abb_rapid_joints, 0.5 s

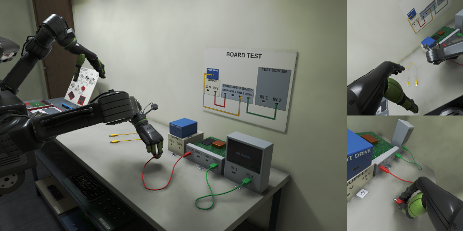R joints 113 42 -120 101 -104 101 -35, 501 -317 49, 12 -3 -99, 2 -100 3, 5, tips 15 29 123, 23 48 125, 6 50 124, -10 40 59, -21 38 54. L joints 137 5 -77 88 99 -104 85, 354 -69 358, 0 0 -100, -100 0 0, 96, tips 15 12 123, 21 -106 124, 4 -106 125, -13 -107 122, -28 -104 102. Torso joints 327. Base. Camera -61 -1048 521, 63 71 -31, 75 -67 0
T_ROB_R: MoveAbsJ [112.5,42.0,-120.0,101.2,-104.4,100.6,-34.6], vmax, fine, tool0;
T_ROB_R: g_MoveTo 5.4;
T_ROB_R: Set_thumb [14.7,29.0,123.4];
T_ROB_R: Set_index [23.5,48.4,125.1];
T_ROB_R: Set_middle [6.4,50.4,124.2];
T_ROB_R: Set_ring [-9.6,40.0,59.2];
T_ROB_R: Set_little [-20.6,38.0,54.0];
T_ROB_L: MoveAbsJ [136.8,5.3,-77.5,87.7,99.4,-103.6,84.7], vmax, fine, tool0;
T_ROB_L: g_MoveTo 96.0;
T_ROB_L: Set_thumb [15.0,12.0,123.1];
T_ROB_L: Set_index [21.1,-105.6,124.2];
T_ROB_L: Set_middle [4.0,-106.2,125.3];
T_ROB_L: Set_ring [-12.6,-106.9,121.5];
T_ROB_L: Set_little [-28.2,-104.4,102.2];
Set_torso [326.6];
Set_base [0.0,0.0,0.0];

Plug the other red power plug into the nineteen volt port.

T_ROB_R: MoveAbsJ [109.1,35.9,-119.0,85.6,-103.8,98.6,-39.7], vmax, fine, tool0;
T_ROB_R: g_MoveTo 0.0;
T_ROB_R: Set_thumb [21.0,71.6,101.5];
T_ROB_R: Set_index [16.6,27.0,114.2];
T_ROB_R: Set_middle [4.1,32.4,111.6];
T_ROB_R: Set_ring [-9.8,40.2,59.7];
T_ROB_R: Set_little [-20.0,37.9,54.0];
